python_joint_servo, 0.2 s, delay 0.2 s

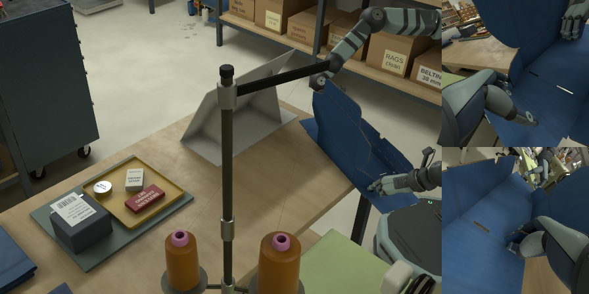R joints 100 22 46 65 16 -45 -101, 567 -102 833, -7 2 -100, 11 99 1, 0, tips 12 33 103, 17 42 104, 3 44 103, -10 46 101. L joints 107 49 41 93 7 -14 -43, 540 186 844, -18 -50 -85, -96 29 4, 58, tips 13 8 103, 13 -87 104, 5 -37 63, -9 -34 56. Torso joints 693. Base. Camera 1306 1029 1808, -23 -76 -61, -96 30 -1
right.servo_j([1.749, 0.378, 0.801, 1.129, 0.279, -0.783, -1.765])
right.gripper.move(0.000)
right.move_thumb(0.012, 0.033, 0.103)
right.move_index(0.017, 0.042, 0.104)
right.move_middle(0.003, 0.044, 0.103)
right.move_ring(-0.010, 0.046, 0.101)
left.servo_j([1.862, 0.859, 0.723, 1.628, 0.130, -0.241, -0.754])
left.gripper.move(0.058)
left.move_thumb(0.013, 0.008, 0.103)
left.move_index(0.013, -0.087, 0.104)
left.move_middle(0.005, -0.037, 0.063)
left.move_ring(-0.009, -0.034, 0.056)
torso.move(0.693)
base.move(0.000, 0.000, 0.000)

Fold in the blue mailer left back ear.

right.servo_j([1.705, 0.360, 0.790, 1.087, 0.273, -0.788, -1.773])
right.move_thumb(0.017, 0.063, 0.086)
right.move_index(0.016, 0.026, 0.095)
right.move_middle(0.004, 0.038, 0.100)
right.move_ring(-0.010, 0.044, 0.101)
left.servo_j([1.965, 0.737, 0.672, 1.796, 0.212, -0.067, -0.878])
left.gripper.move(0.057)
left.move_thumb(0.013, 0.008, 0.104)
left.move_index(0.013, -0.087, 0.105)
left.move_middle(0.005, -0.037, 0.062)
left.move_ring(-0.009, -0.033, 0.057)
